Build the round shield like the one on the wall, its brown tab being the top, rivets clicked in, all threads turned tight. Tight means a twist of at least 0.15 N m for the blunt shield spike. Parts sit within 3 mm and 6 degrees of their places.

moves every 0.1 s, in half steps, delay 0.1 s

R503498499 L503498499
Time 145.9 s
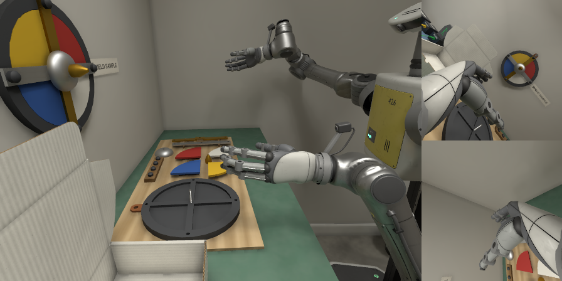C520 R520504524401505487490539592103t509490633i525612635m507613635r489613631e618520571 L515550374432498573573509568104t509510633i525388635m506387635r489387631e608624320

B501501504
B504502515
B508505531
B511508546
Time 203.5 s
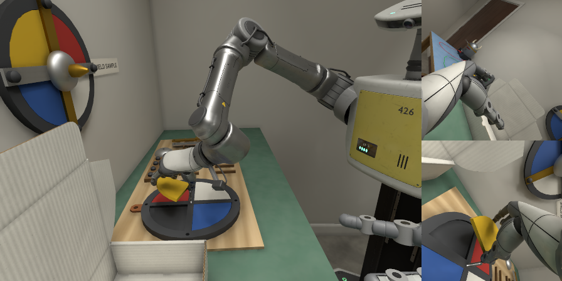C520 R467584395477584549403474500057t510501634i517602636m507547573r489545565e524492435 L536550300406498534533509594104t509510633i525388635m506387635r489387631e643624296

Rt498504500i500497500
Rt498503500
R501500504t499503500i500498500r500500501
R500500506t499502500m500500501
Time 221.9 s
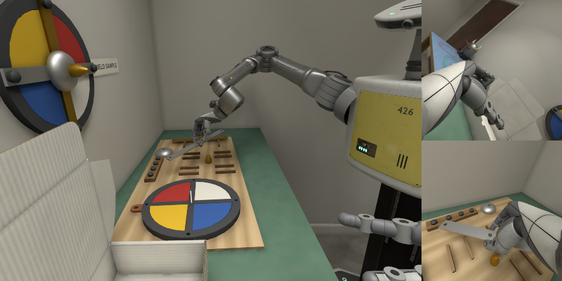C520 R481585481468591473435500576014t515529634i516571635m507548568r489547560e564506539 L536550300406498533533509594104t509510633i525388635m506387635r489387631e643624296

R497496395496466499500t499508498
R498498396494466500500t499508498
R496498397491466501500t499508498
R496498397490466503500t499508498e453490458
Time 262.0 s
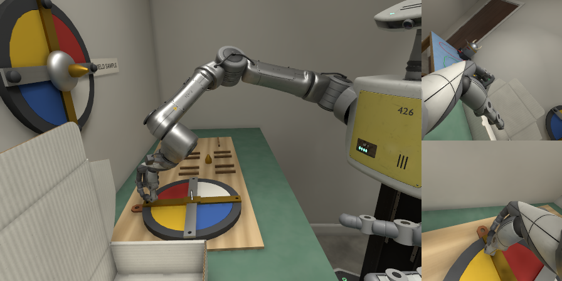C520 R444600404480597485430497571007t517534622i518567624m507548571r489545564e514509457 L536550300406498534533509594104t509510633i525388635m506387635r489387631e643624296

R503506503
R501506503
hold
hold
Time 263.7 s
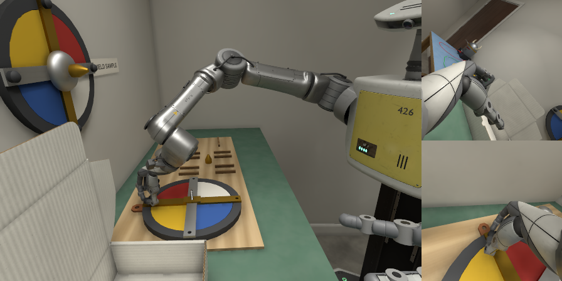C520 R444603404480597485430497571007t517534622i519567624m507548571r489545564e513511457 L536550300406498534533509594104t509510633i525388635m506387635r489387631e643624296

hold
Rt500499500i500501500
Rt500498500i500501500
Rt499495500i499505500
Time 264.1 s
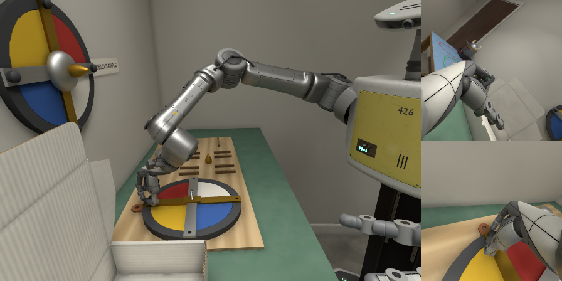C520 R444603404480597485430497571009t517533622i519568624m507548571r489545564e513511457 L536550300406498534533509594104t509510633i525388635m506387635r489387631e643624296

Rt499494500i499506499m500499504r500499504
Rt499496500m500500506r500499505
Rm500500506r500499505
Rm500500505r500499504
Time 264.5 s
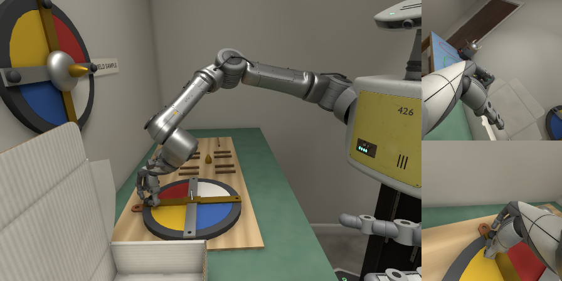C520 R444603404480597485430497571017t516527622i518574623m507547576r489544568e513511457 L536550300406498534533509594104t509510633i525388635m506387635r489387631e643624296

hold
R503484503
R502460505m500500501
R501438515500500506500
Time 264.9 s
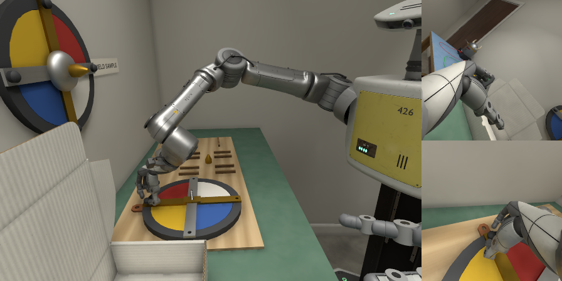C520 R444601404480597485430497571017t516527622i518574623m507547580r489543571e514510457 L536550300406498534533509594104t509510633i525388635m506387635r489387631e643624296

R502426530498502518500
R502436554498502529500
R502460579503504533500e518458538
R498482597506504532500e515472541
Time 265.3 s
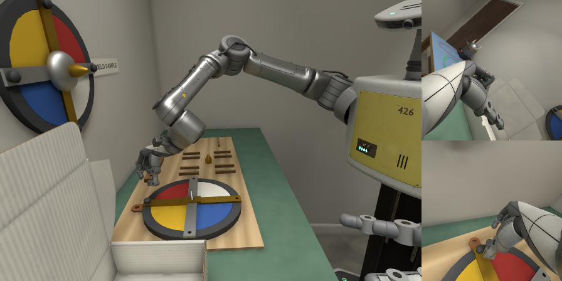C520 R444588412466593484432487572017t516527622i518574623m507547580r489543571e517501463 L536550300406498534533509594104t509510633i525388635m506387635r489387631e643624296

R497494605507504530500e512484544
R495500611506504519500
R493500612508502503500
R491498611508502490500e516512586
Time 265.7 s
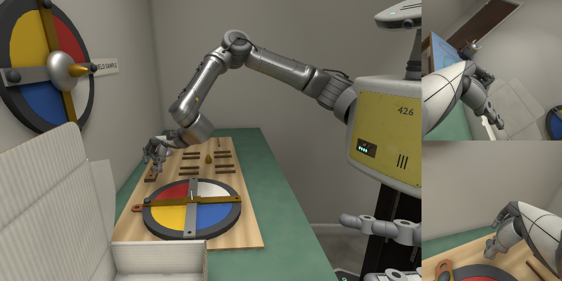C520 R442586434451586489437473573017t516527622i518574623m507547580r489543571e520496474 L536550300406498534533509594104t509510633i525388635m506387635r489387631e643624296

R490496607504500482500e521514590
R489498604500500475500e525512585
R490498596494498468500e527510575
R491496586492498468500e524512564
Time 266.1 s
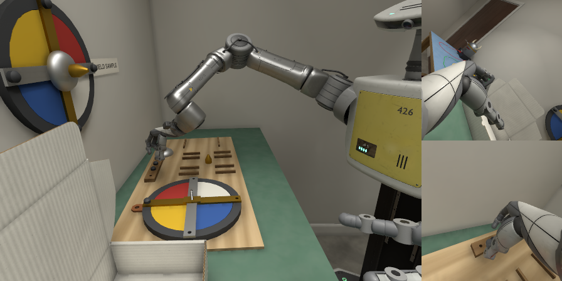C520 R440587456464593491433481572017t516527622i518574623m507547580r489543571e525497492 L536550300406498534533509594104t509510633i525388635m506387635r489387631e643624296

R492494571492498474500e519514549
R495496549493498483500e511512529
R498496523497498490500
hold
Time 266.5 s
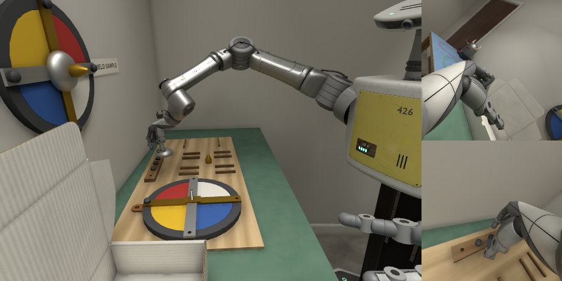C520 R439587469480597485430497572017t516527622i518575623m507547580r489543571e530499503 L536550300406498534533509594104t509510633i525388635m506387635r489387631e643624296

hold
hold
hold
hold
R503500499
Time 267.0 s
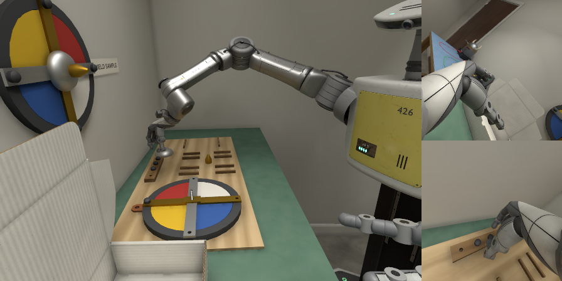C520 R439586469481597486430497571017t516527622i518575623m507547580r489543571e530499504 L536550300406498534533509594104t509510633i525388635m506387635r489387631e643624296

hold
R503498499
hold
hold
R496518494
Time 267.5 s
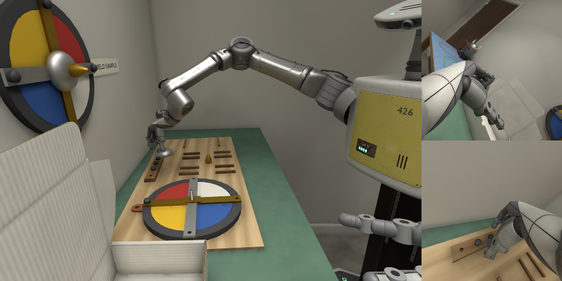C520 R439586468481597486430497571017t516527622i518575623m507547580r489543571e530499504 L536550300406498534533509594104t509510633i525388635m506387635r489387631e643624296

R489538488499500502500
R486554485
R488554487
R491550488
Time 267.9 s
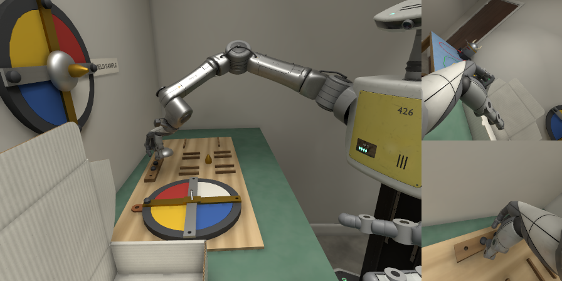C520 R436595466481597486430497571017t516527622i518575623m507547580r489543571e526503500 L536550300406498533533509594104t509510633i525388635m506387635r489387631e643624296

R496544494
R499538497
R503530499
R503516499
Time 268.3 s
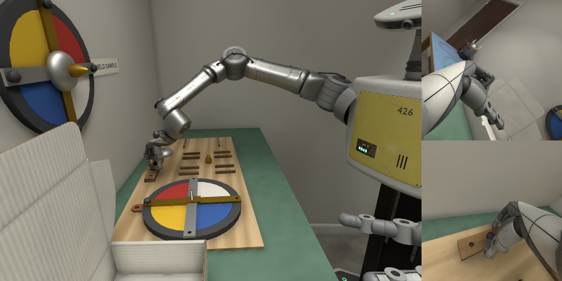C520 R435604465480597485430497571017t516527622i518575623m507547580r489543571e523508497 L536550300406498534533509594104t509510633i525388635m506387635r489387631e643624296

hold
R502500501t500501501i500498500
Rt500504500i500495500
Rt501508500i501492500
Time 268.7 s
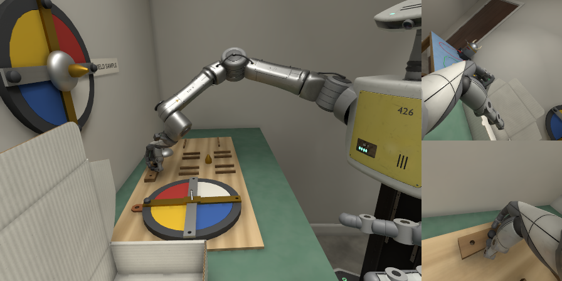C520 R435605465480597485430497571016t516528622i518574623m507547580r489543571e522510497 L536550300406498534533509594104t509510633i525388635m506387635r489387631e643624296

Rt502510500i501490500
Rt500501500i500499499
Rt500502499i501497498m500500498r500501498
Rt500501499m500500496r500500497
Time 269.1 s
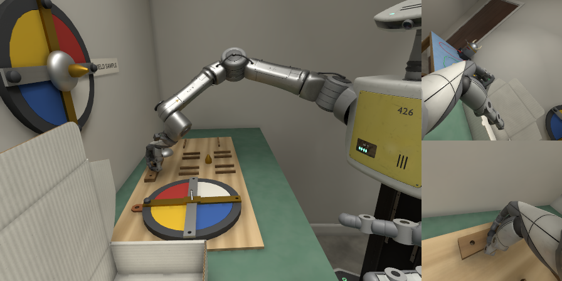C520 R435606465480597485430497571008t517533622i518568623m507547580r489543571e522510497 L536550300406498534533509594104t509510633i525388635m506387635r489387631e643624296

Rt500502500i501496499r500500497
Ri500497500m500500497r500500497
Rt500503500m500500497r500500497
Rm500500497r500500497
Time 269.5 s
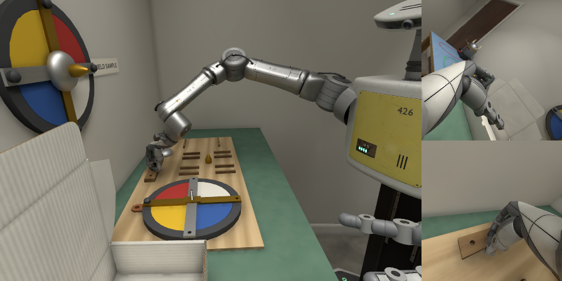C520 R435606465480597485430497571007t517533621i519567623m507547576r489544567e522510497 L536550300406498534533509594104t509510633i525388635m506387635r489387631e643624296

R502498501i500497499m500500497r500501498
R502490501
R502480501
R502474501
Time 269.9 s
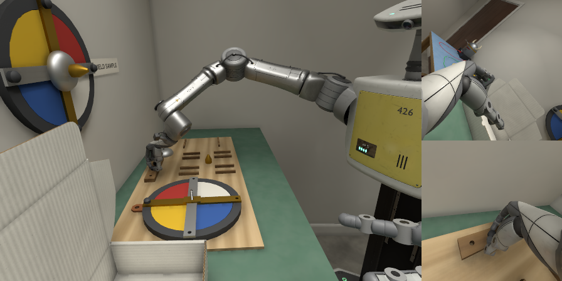C520 R435605465480597485430497571007t517534622i518567623m507547572r489545564e522509497 L536550300406498534533509594104t509510633i525388635m506387635r489387631e643624296

R503474499
R503468499500496500500m500500501
R503458499500492500500
R503442497500488500500
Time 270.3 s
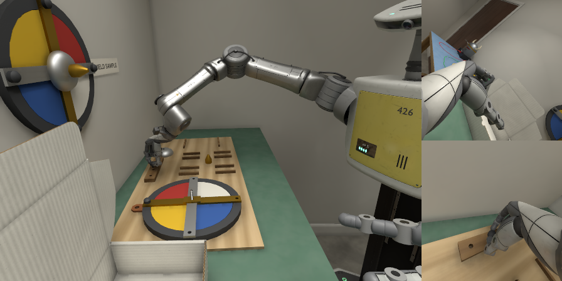C520 R435599465480597485429496570007t517534622i518567623m507547573r489545564e524507498 L536550300406498534533509594104t509510633i525388635m506387635r489387631e643624296

R508432488500486500500e518468510
R520440462500482500500
R531462435501480498500
R540482416501478498500
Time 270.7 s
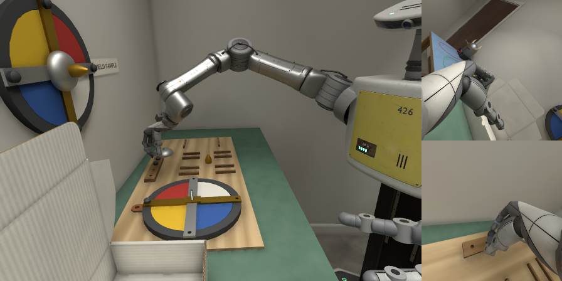C520 R438587460482597483422496562007t517534622i518567623m507547573r489545564e528500501 L536550300406498534533509594104t509510633i525388635m506387635r489387631e643624296

R543492407500478500500
R546498404500480500500
R546498404500480500500e487486457
R546498404500480500500
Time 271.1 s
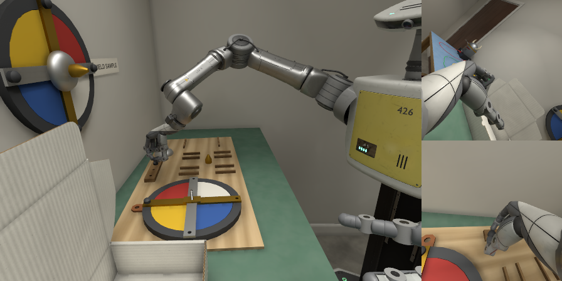C520 R446586440485597481413496550007t517534622i518567623m507547573r489545564e527497497 L536550300406498534533509594104t509510633i525388635m506387635r489387631e643624296

R544498405498480499500
R544498405498480499500
R546498404498480499500
R546498404500480500500e486492444
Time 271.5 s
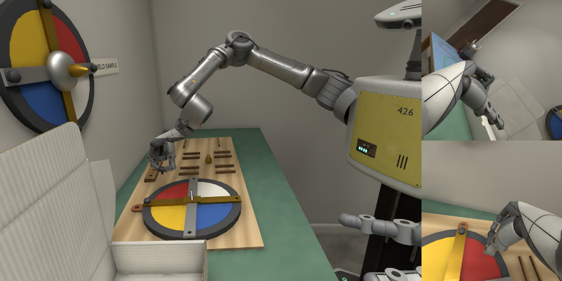C520 R455586420488597479407496537007t517534622i518567623m507547573r489545564e525495488 L536550300406498533533509594104t509510633i525388635m506387635r489387631e643624296

R546498404500480500500e487492440
R546498406500480500500e487496440
R546498406498480499500e488500443
R546498406498480499500e489500441
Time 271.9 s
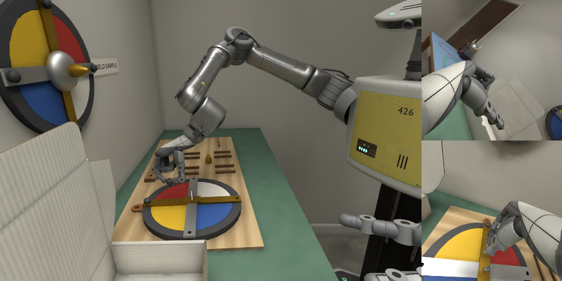C520 R465586400491597478403496523007t517534622i518567623m507547573r489545564e522493476 L536550300406498533533509594104t509510633i525388635m506387635r489387631e643624296

R546498406498480499500e491502442
R543500407500478500500e491506440
R542504411500476500500e492510438
R537524426500482500500
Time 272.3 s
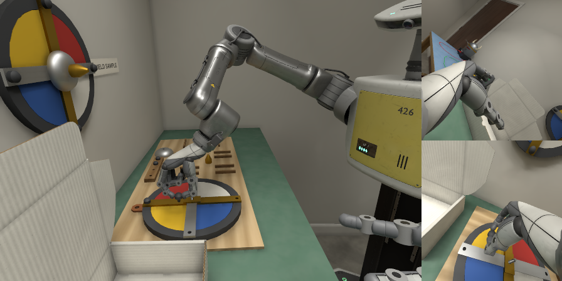C520 R474586380495597477400497508007t517534622i518567623m507547573r489545564e520493464 L536550300406498533533509594104t509510633i525388635m506387635r489387631e643624296

R528542444497490501500
R517554470
R508552488
R504534501
